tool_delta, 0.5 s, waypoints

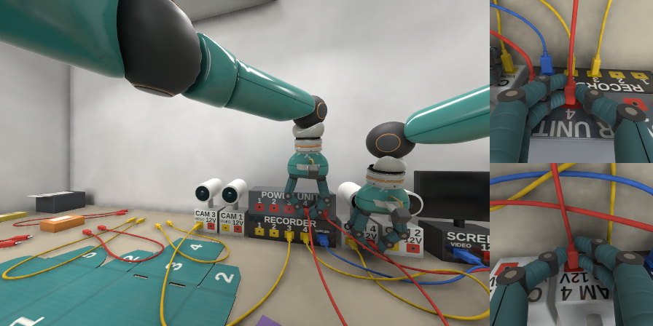R 290 185 365, 6 97 23, -96 0 26, 5, tips 0 -11 144, 12 11 146, -12 13 146. L 152 118 406, 5 98 19, -96 -1 26, 5, tips 0 10 144, 12 -12 146, -12 -12 146. Base. Head 7 0. Camera 1063, 0 0 100, 100 0 0

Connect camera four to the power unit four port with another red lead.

R499499500500500500495t500526483i500478489m500477489 L495502500500498499495t500469479i500528485m500527486 B500500500
